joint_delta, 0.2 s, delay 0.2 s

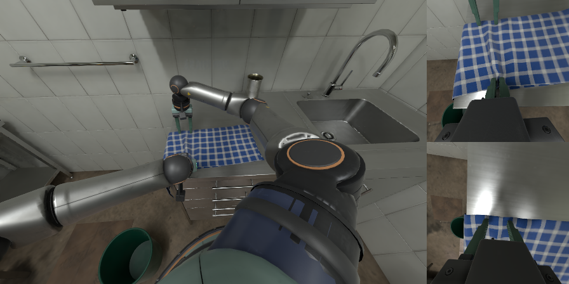R joints 63 46 -56 75 -111 95 -117, 527 -339 925, 4 3 -100, -67 -75 -5, 42. L joints 87 -15 -106 91 51 -62 78, 370 -221 927, 43 -40 -81, -68 -74 0, 6. Torso joints 380. Head -48 48. Camera 91 -58 1399, 45 -50 -74, -74 -67 0

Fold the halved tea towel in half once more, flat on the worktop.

R511482485477488518498501 L497498496494504501496498
